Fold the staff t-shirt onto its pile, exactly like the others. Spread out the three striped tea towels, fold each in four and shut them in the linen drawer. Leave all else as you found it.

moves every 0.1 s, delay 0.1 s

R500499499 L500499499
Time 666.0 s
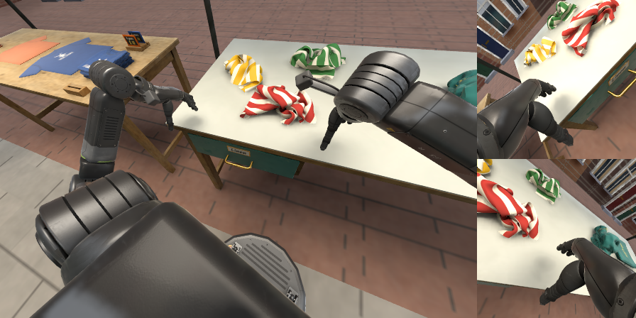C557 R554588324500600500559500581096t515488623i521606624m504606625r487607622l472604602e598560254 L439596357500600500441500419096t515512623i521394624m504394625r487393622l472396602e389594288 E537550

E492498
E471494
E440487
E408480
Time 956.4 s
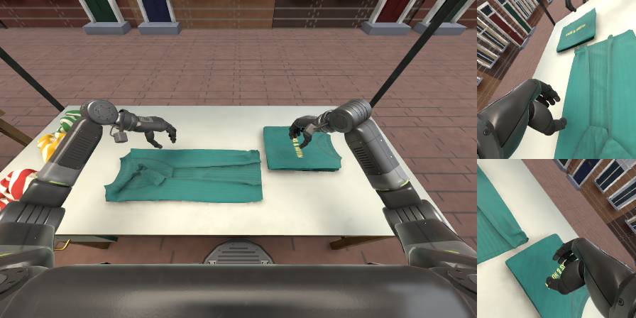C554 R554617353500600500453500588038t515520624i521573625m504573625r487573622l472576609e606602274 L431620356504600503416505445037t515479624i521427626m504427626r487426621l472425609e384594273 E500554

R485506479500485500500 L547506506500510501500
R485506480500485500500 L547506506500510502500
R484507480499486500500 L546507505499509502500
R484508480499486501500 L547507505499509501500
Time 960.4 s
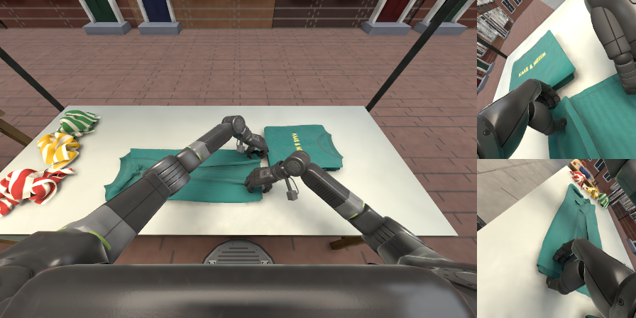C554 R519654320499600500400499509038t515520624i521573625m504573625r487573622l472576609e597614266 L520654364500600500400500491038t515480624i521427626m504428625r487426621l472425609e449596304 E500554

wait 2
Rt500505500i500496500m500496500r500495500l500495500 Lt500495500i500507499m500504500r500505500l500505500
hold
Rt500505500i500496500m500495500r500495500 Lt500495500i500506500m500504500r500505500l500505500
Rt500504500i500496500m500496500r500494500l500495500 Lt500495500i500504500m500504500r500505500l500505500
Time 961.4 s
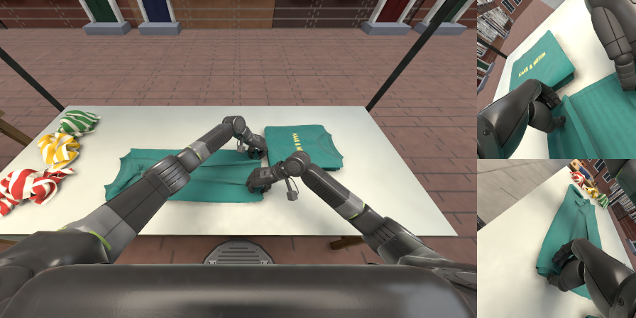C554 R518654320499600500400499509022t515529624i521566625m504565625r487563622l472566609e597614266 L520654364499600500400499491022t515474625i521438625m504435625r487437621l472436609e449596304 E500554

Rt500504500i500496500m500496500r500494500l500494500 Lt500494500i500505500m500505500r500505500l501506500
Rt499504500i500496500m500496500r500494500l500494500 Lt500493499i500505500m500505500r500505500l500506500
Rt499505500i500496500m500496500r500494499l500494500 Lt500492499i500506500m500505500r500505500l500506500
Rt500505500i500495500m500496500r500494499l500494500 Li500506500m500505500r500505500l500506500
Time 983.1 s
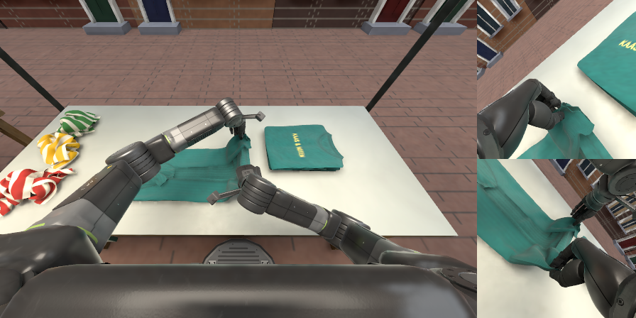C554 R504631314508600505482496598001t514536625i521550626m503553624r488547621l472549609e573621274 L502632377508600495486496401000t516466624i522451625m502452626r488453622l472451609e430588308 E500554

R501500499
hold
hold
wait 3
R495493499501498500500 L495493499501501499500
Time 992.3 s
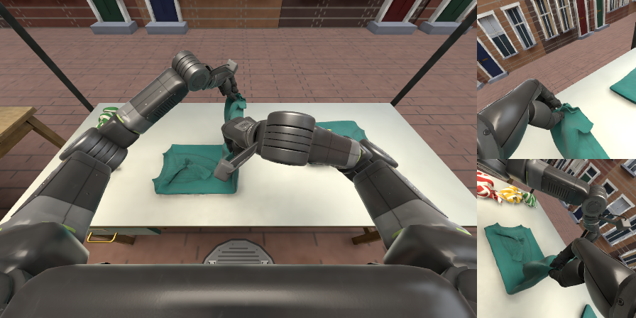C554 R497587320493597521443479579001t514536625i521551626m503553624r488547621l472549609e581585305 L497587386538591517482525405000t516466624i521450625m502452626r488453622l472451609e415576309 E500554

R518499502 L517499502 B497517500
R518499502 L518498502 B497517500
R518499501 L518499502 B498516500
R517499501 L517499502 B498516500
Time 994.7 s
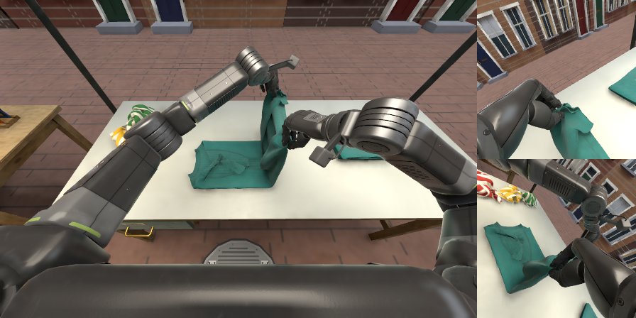C554 R534587326493597521443479579001t514536625i521551626m503553624r488547621l472549609e620578277 L534587392538591517482525405000t516466624i521450625m502452626r488453622l472451609e449570316 E500554

R508499500 L507498500 B498508500
R506499500 L507498500 B498507500
R505498499 L505499500 B499507500
R505498500 L505499500 B499506500
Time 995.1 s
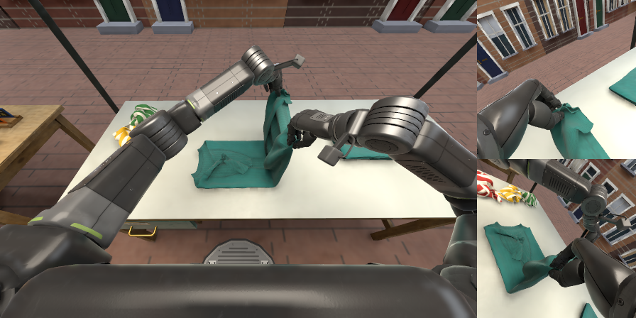C554 R538587327493597521443479579001t514536625i521551626m503553624r488547621l472549609e623576272 L538587393538591517482525405000t516466624i521450625m502452626r488453622l472451609e453569315 E500554

R504499501 L504499501 B499505500
R504499500 L504498500 B500504500
R504499499 L504498499 B500504500
R502499499 L502499499 B499503500
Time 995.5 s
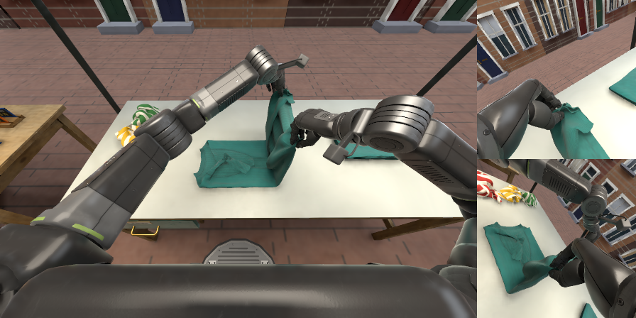C554 R540587327493597521443479579001t514536625i521551626m503553624r488547621l472549609e624575270 L540587393538591517482525405000t516466624i521450625m502452626r488453622l472451609e455568315 E500554

R501499499 L501499499 B499503500
hold
R500498499 L500498499
hold
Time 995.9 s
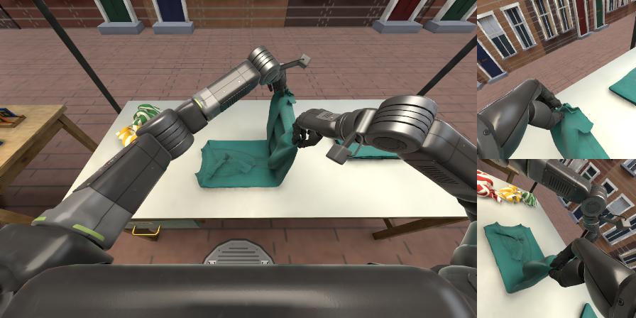C554 R541587328493597521443479579001t514536625i521551626m503553624r488547621l472549609e625575269 L541587394538591517482525405000t516466624i521450625m502452626r488453622l472451609e456568315 E500554

hold
hold
hold
hold
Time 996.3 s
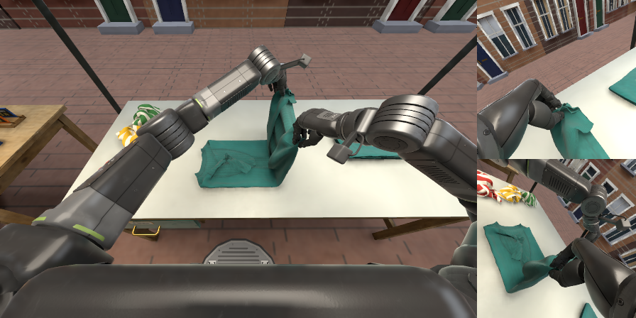C554 R541587328493597521443479579001t514536625i521551626m503553624r488547621l472549609e625575269 L541587393538591517482525405000t516466624i521450625m502452626r488453622l472451609e456568315 E500554

hold
R499499499
hold
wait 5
R493502499500501498500 L493502499500500499500e492500501
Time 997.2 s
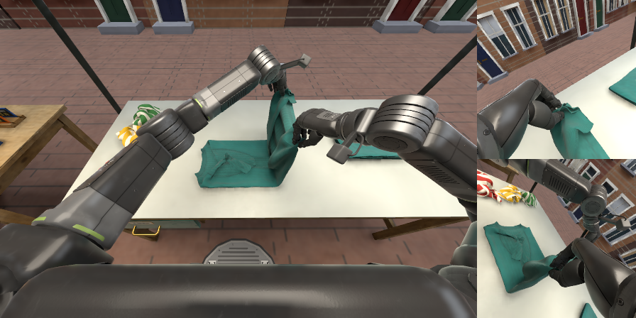C554 R541587328493597521443479579001t514536625i521551626m503553624r488547621l472549609e625575269 L541587393538591517482525405000t516466624i521450625m502452626r488453622l472451609e456568315 E500554

R486507499500503497500 L486507498499499497500e482500503
R478512499499504495500 L478512499498498496500e473501503
R474514499499505494500 L474514499497499495500e471505501
R472515498499506494500 L472515499497499495500e472511499
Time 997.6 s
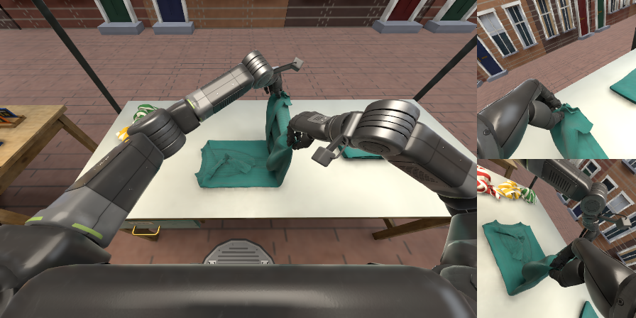C554 R535591328499598520445482582001t514536625i521551626m503553624r488547621l472549609e616581280 L535591393541590516484524404000t516466624i521450625m502452626r488453622l472451609e446569316 E500554

R473515498499506494500 L474515498497498494500e475515497
R474516498499506494500 L475517497497498495500
R475516498499506494500 L475516498497499495500
R474517498499506494500 L474516499497499495500
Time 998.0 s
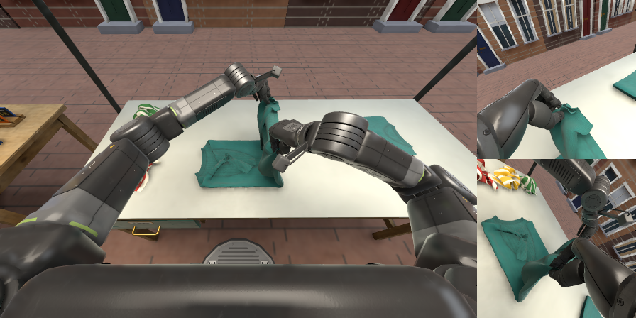C554 R525597327509598519451488587001t514536625i521551626m503553624r488547621l472549609e602587292 L525598393547587513488521403000t516466624i521450625m502452626r488453622l472451609e436575314 E500554

R474516499499505493500 L474517499497498495500
R474516499499505493500 L475517498497498494500
R474517499499506494500 L474517498497498494500
R475517498499506494500 L475516499498499495500
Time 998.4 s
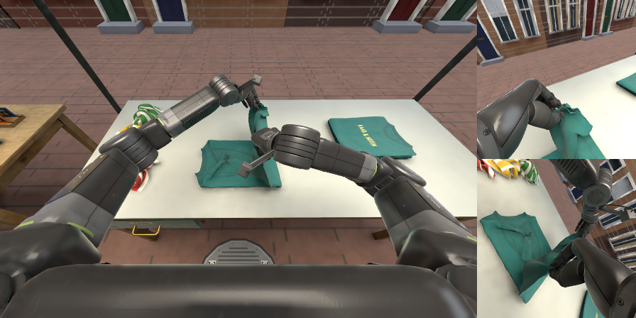C554 R517604327518597516457493590001t514536625i521551626m503553624r488547621l472549609e591590298 L516604392553584511492518402000t515466624i521450625m502452626r488453622l472451609e429580311 E500554

R476517498499505494500 L476517499498499495500
R476518499500505494500 L477517499497499495500
R476519499500505495500 L476518499497499495500
R476519499500504495500e470504505 L476518499497500495500
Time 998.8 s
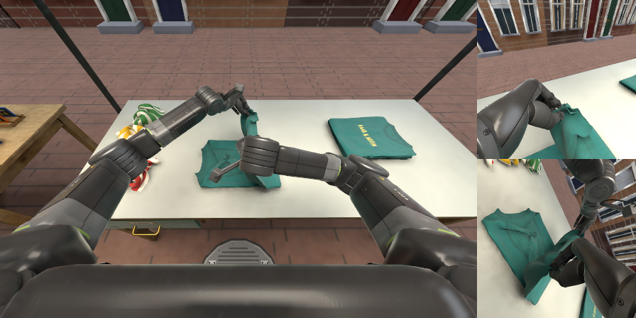C554 R506613327529595513465498594001t514536625i521551626m503553624r488547621l472549609e573594303 L505613392560580508495514401000t515466624i521450625m502452626r488453622l472451609e420586306 E500554

R477518499500504495500e473499506 L477518498497500495500
R477518499500504495500e473495508 L478518499497500495500
R478519499500505496500e473493508 L477519499497500495500
R478519499500505496500e473495506 L478519499498499495500
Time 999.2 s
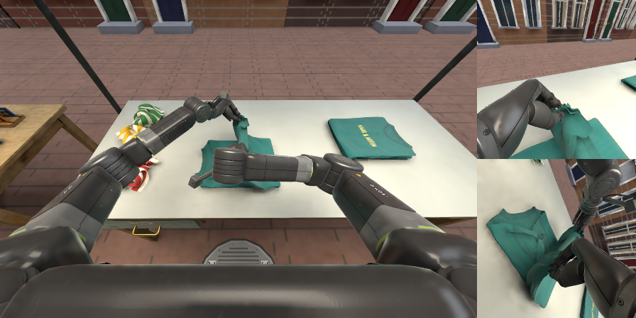C554 R496621327537592511471501596001t514536625i521551626m503553624r488547621l472549609e561593306 L496621392566575505496510401000t515466624i521450625m502452626r488453622l472451609e415590302 E500554

R478519499500504496500e472498503 L478518499498499495500
R478519499500504495500e470501499 L479519499497500495500
R479520499500504495500e470503496 L479518499497500495500
R478520499500504496500 L479518499497500495500
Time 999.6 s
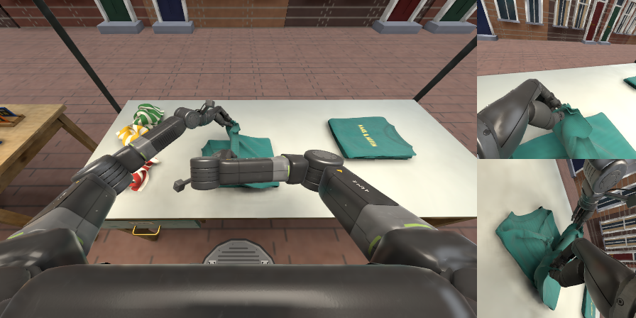C554 R489628327543590508476502597000t514536625i521551626m503553624r488547621l472549609e552593306 L488628392571571503497507400000t515466624i521450625m502452626r488453622l472451609e412592299 E500554

R479520499500504496500 L478518498497499496500
R479520499500505496500 L478518498498499496500
R479520499500505496500 L478518498498499496500
R479520499500504497500 L479517499498498496500
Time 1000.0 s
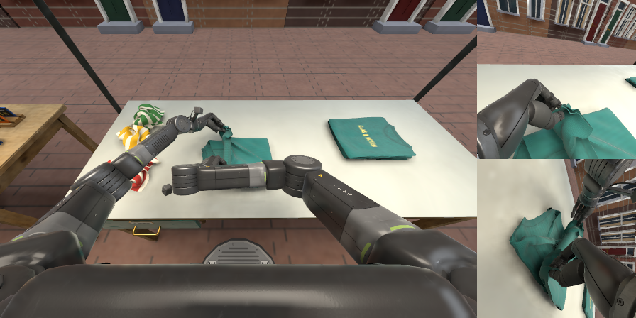C554 R478639327550586504484505599000t514536625i521551626m503553624r488547621l472549609e536596302 L478637391576565501498503400000t515466624i521450625m502452626r488453622l472451609e411597295 E500554

R481520499500504497500 L480515499498498497500
R485516499500503497500 L484513498499499498500
R489511499500502498500 L489509499499499498500
R494505499 L495504499
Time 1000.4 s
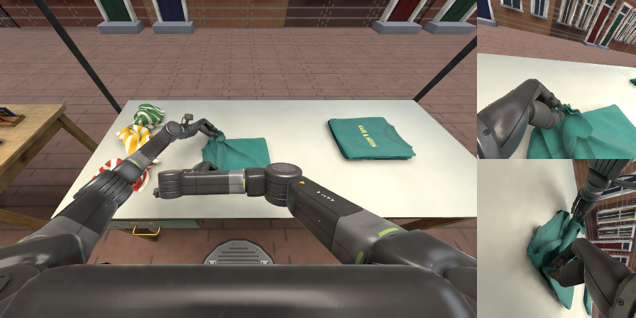C554 R471646327555584501490506599000t514536625i521551626m503553624r488547622l472549609e526597297 L470644391579562501500501400000t515466624i521450625m502452626r488453622l472451609e412600293 E500554

R499501499
hold
L501499499
hold
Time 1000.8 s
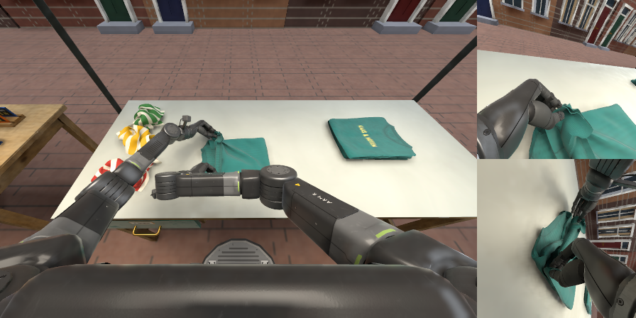C554 R470647327555584501490506599000t514536625i521551626m503553624r488547621l472549609e525597297 L469644391579561501501500400000t515466624i521450625m502452626r488453622l472451609e411601292 E500554

hold
hold
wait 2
R506492499500500501500 L506492499501500501500
R512485499500498502500 L512486499501500502500
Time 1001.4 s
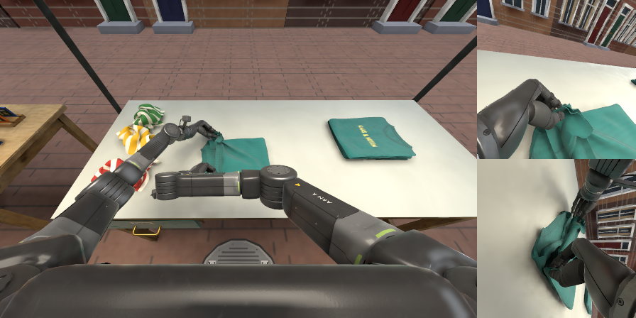C554 R471647326554584501490506599000t514536625i521551626m503553624r488547621l472549609e526597297 L470644391579562501501500400000t515466624i521450625m502452626r488453622l472451609e411600292 E500554

R518479499500497503500 L518480500502500503500
R522476499500496504500e528494515 L521478500502500504500
R524474499501496504500e530491516 L523475499503500504500
R523474499501496504500e529485517 L523476499503500504500
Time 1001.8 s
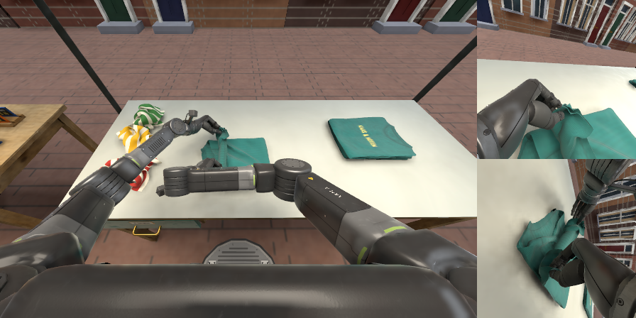C554 R477639327550586504485504599000t514536625i521551626m503553624r488547621l472549609e535596302 L476637392576565503501503400000t515466624i521450625m502452626r488453622l472451609e410597294 E500554

R523474498500496504500e528480517 L524476499502500503500
R524474499500495503500e529479516 L524476499502500503500
R524475499500496503500m501493497e530483512 L525477499503501504500
R524476499500496504500e530481511 L525477499503501504500
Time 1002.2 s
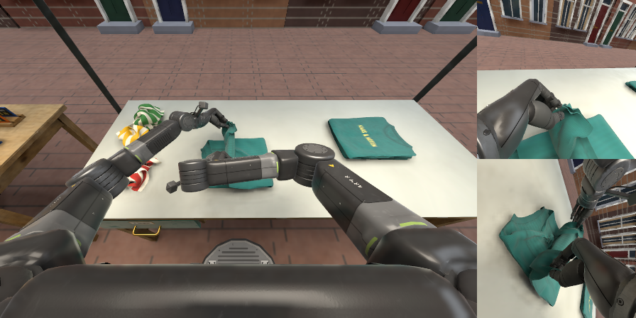C554 R487628327545589508478502597000t514536625i521551626m503553624r488547621l472549609e547588308 L485627392573568505501506400000t515466624i521450625m502452626r488453622l472451609e409593297 E500554

R525476499500496504500e531472512 L525477499502500504500
R525477499500496504500e532466512 L525478499502500504500
R525477499500495504500e532462510 L526478499503500504500
R526478499500495503500e533461507 L526479499503500504500
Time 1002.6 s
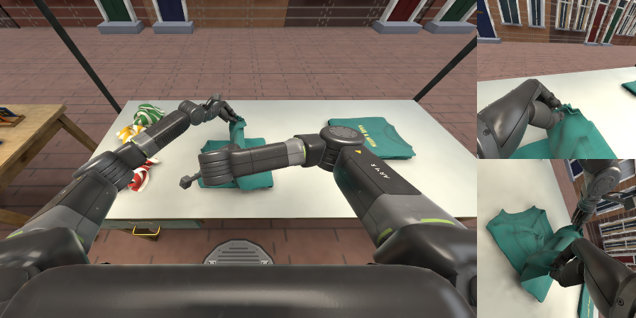C554 R497618327538592512471500596000t514536625i521551626m504553625r488547621l472549609e564574314 L497618392568573507499511401000t515466624i521450625m502452626r488453622l472451609e414589302 E500554

R527478499500496503500e535464503 L526479499502500504500
R526478498500496504500e536475497 L526478499502500503500
R528478498500497504500e537484492 L528479499502501503500
R530478499500497503500e540486489 L530477499503501502500
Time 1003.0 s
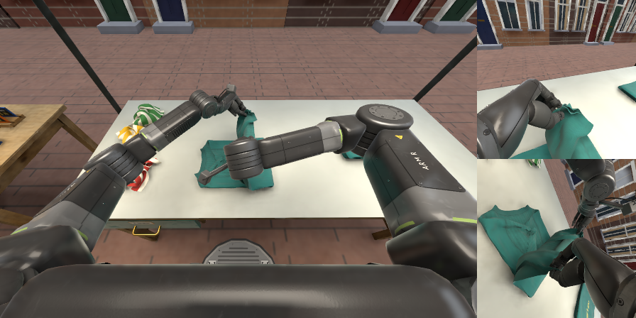C554 R507610326533593514465498594000t514536625i521551626m504553625r488547621l472549609e575564314 L506610392565576509499513401000t515466624i521450625m502452626r488453622l472451609e419587305 E500554

R533477500500497503500t505533485e544486485 L533477500502500502500
R535477499500497503500e547487480 L535477500502500502500
R537476499500497503500e548486475 L536476499502500502500
R537476499501497503500e546486471 L536476499502500502500
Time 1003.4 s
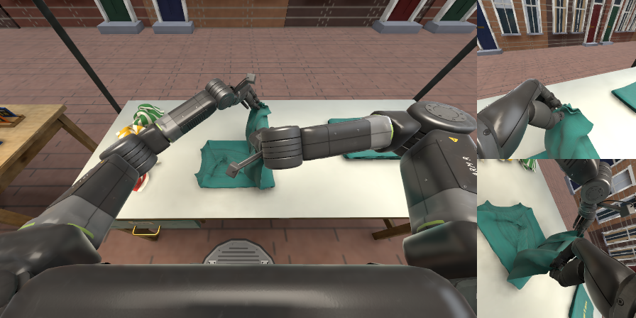C554 R522600327527595516461496592000t514537625i521551626m504553625r488547621l472549609e598557305 L522600392562577511497516401000t515466624i521450625m502452626r488453622l472451609e432582311 E500554

R535478499501497503500e545489467 L534478499502501502500
R532479499500497503500e541491465 L532479499502501501500
R529481499500497503500e537492464 L529480499503500501500
R525485499500497503500e532493465 L525484499502500502500
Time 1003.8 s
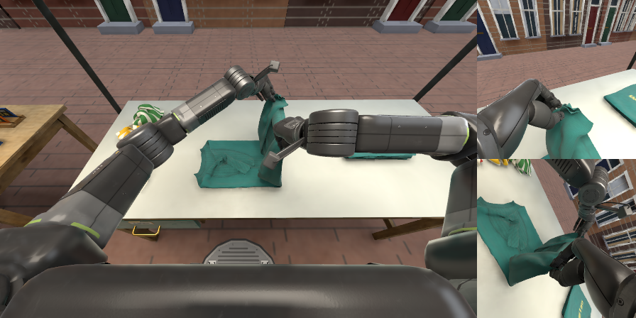C554 R536592327522596517457493590000t514537625i521551626m504553625r488547621l472549609e614552291 L535592393561578513496519402000t515466624i521450625m502452626r488453622l472451609e443576314 E500554

R519487499501498503500 L519487499502500502500e518484504
R513491499501498502500 L512490500502500501500e510486503
R505496499501500497500 L503496500501500496500e500495502
R498500499502503491500 L497499500499501490500e492504499
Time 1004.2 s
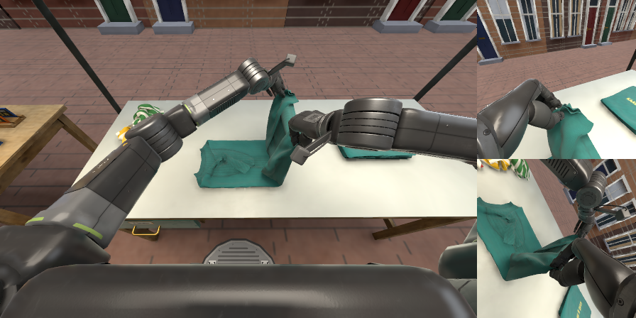C554 R542588327519596519455491589000t514537625i521551626m504553625r488547621l472549609e621551283 L541588393559579514496521402000t515466624i521450625m502452626r488453622l472451609e448571315 E500554

R490505499502505487500 L491506500497500487500
R486508499503506485500 L487509499497500485500
R483512499503506483500 L484513498497500484500
R479515498503506483500e448495543 L481515498497501484500
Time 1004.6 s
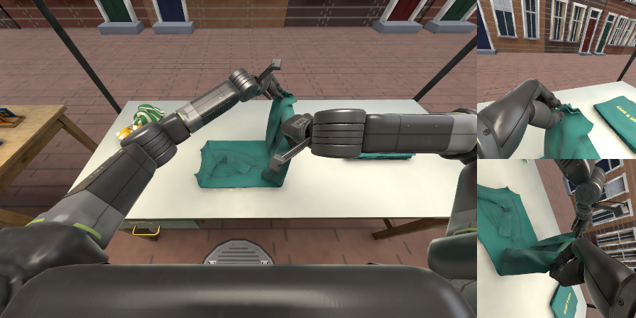C554 R539592327541589520461497592000t514537625i521551626m504553625r488547621l472549609e607551299 L538592393575565511499517402000t515466624i521450625m502452626r488453622l472451609e441579313 E500554

R475518498503506484500e441488540 L477519498496500484500
R471521498503506483500e431485537 L472522499496500484500
R466524498503506483500e423484532 L467525499497500484500
R464527498503506484500 L465528498497501485500
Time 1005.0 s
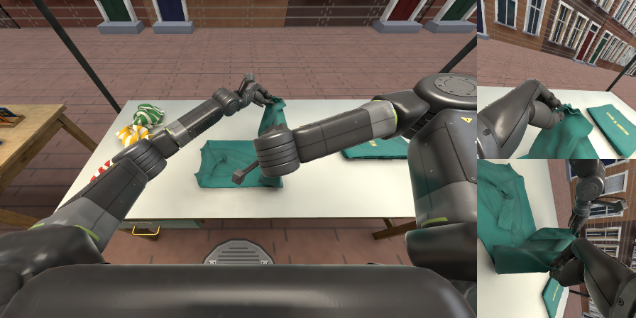C554 R530599327560578519468501595000t514537625i521551626m504553625r488547621l472549609e588546311 L529599392587549508502513401000t515466624i521450625m502452626r488453622l472451609e434587309 E500554

R468524498503505487500e428488514 L469525497497500487500e478512488
R476517498503504491500e445489506 L476516499498500490500e486507491
R488509499e469494502 L488509498499500495500e493504495
R497504498
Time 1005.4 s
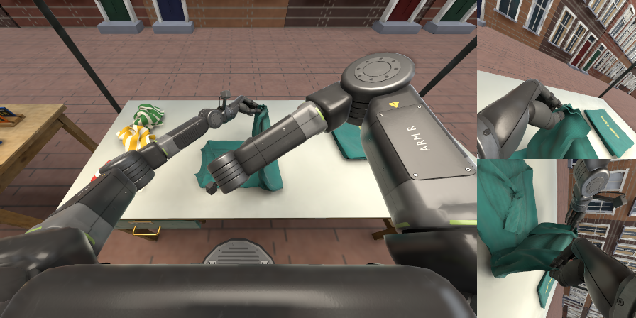C554 R519608326574565518475501597000t514537625i521551626m504553625r488547621l472549609e559542317 L518608392594534506504508400000t515466624i521450625m502452626r488453622l472451609e426592304 E500554

L503498498
hold
hold
hold
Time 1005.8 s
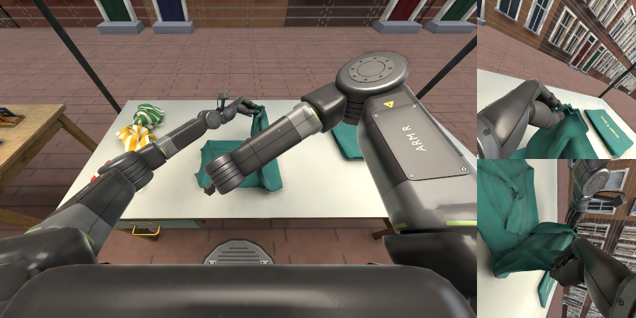C554 R519608326573566518475501597000t514537625i521551626m504553625r488547621l472549609e556542318 L518608392594534506504508400000t515466624i521450625m502452626r488453622l472451609e424592304 E500554

hold
R499499499 L499498499
hold
L500498498
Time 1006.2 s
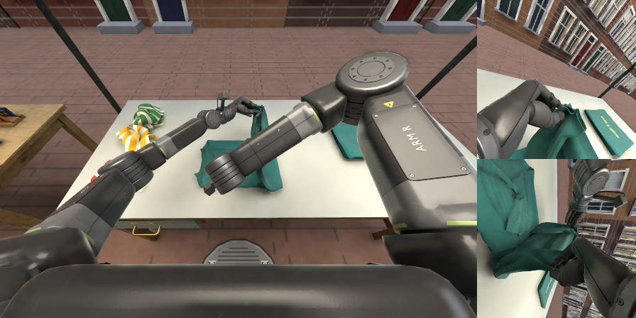C554 R518608326573566518475501597000t514537625i521551626m504553625r488547621l472549609e556542318 L517608392594534506504508400000t515466624i521450625m502452626r488453622l472451609e424592304 E500554

R500499499
hold
hold
hold
R502499499 L502498499 B500501500
